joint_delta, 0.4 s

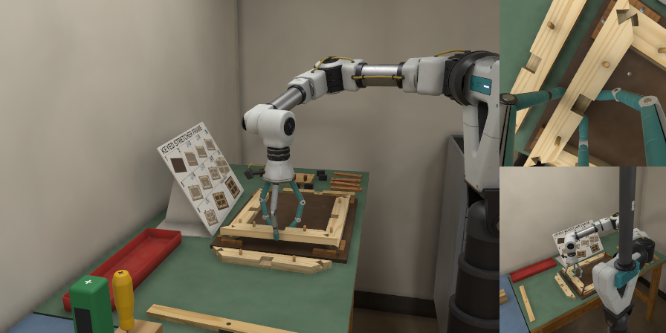R joints 91 36 -107 94 -90 74 -22, 505 -97 51, -1 1 -100, -17 -99 -1, 48, tips 0 -37 199, 23 15 198, -23 15 198. Torso joints 419. Base. Camera 446 1044 556, 11 -96 -27, -99 -11 -2

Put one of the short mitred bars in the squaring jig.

R493502497502490490503485t500516497i500490498m500490498 B500500500
